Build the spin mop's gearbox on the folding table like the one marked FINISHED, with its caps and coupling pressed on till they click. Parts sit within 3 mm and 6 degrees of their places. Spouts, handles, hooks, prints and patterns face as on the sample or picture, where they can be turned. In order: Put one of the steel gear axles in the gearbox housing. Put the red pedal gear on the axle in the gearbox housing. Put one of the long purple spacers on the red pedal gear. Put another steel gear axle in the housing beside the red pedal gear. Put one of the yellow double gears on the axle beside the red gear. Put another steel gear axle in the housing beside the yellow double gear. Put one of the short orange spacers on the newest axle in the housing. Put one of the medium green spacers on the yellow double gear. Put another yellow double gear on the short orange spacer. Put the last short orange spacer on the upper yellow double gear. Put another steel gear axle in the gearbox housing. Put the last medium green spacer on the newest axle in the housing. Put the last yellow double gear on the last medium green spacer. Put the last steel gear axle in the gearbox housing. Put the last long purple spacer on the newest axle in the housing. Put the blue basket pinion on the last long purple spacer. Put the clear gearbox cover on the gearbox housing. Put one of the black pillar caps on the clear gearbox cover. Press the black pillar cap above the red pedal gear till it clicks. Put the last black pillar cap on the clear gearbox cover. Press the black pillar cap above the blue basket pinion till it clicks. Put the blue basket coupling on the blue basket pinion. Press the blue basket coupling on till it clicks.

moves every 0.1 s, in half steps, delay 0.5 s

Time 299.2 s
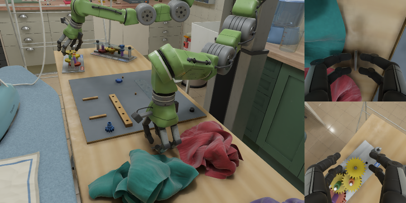C529 R394595552458588522546500589070t518457647i518543647m482543647r482457647e496547557 L513611382500600500449500586017t518517631i518484630m482484630r482516631e561562441

Lt500494500i500505500m500505500r500495500
hold
Lt500496500i500505500m500505500r500495500
Lt500497500i500505500m500505500r500495500
Lt500497500i500505500m500505500r500495500
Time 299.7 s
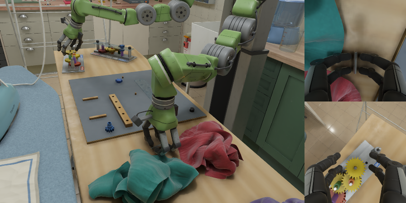C529 R394595552458588522546500589070t518457647i518543647m482543647r482457647e496547557 L512613382500600500449500586016t518516631i518484630m482484630r482516631e561562441

Lt500501500i500501500m500501500r500499500
Lt500499498i500503497m500503497r500497497
Lt500498498i500504497m500504497r500495497
hold
Lr500496498
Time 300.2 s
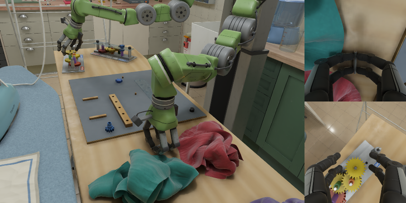C529 R394595552458588522546500589070t518457647i518543647m482543647r482457647e496547557 L512612382500600500449500586003t518510631i518491631m482491631r482509631e561562441

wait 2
L502492500
L502482500
L502468500
L502458500
L502448502
